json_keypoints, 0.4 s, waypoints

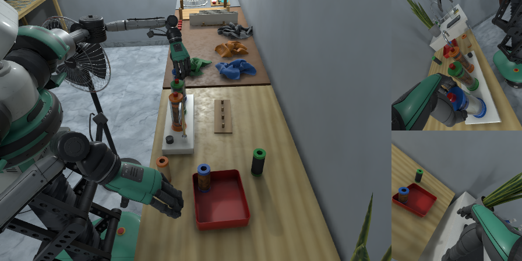R 420 -251 304, 0 0 -100, 100 0 0, 96, tips 15 -12 123, 21 106 124, 4 106 125, -13 107 122, -28 104 102. L 433 514 182, 0 1 -100, -30 95 1, 50, tips 17 -14 124, 22 -80 126, 4 -80 126, -13 -71 122, -27 -87 110. Base. Camera 539 -586 806, -3 75 -66, 100 0 -4
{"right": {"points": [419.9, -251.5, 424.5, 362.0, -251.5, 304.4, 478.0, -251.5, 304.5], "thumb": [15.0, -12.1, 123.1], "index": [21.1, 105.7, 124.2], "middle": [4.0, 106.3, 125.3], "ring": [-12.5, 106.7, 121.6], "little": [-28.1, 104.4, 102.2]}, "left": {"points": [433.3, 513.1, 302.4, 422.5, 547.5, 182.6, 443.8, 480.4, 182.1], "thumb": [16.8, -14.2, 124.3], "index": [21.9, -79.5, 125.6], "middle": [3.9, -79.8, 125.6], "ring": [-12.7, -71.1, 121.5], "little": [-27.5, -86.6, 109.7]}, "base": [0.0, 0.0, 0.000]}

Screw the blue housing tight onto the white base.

{"right": {"points": [420.9, -251.2, 424.1, 362.9, -251.2, 304.1, 478.9, -251.2, 304.1], "thumb": [14.9, -12.0, 123.1]}, "left": {"points": [436.9, 514.0, 303.1, 449.2, 538.9, 183.0, 422.1, 490.1, 183.1], "thumb": [15.2, -26.0, 122.9], "index": [21.1, -70.8, 124.8], "middle": [4.4, -75.0, 125.1], "ring": [-12.7, -70.9, 121.5], "little": [-27.4, -87.2, 109.8]}, "base": [0.2, 0.0, 0.000]}
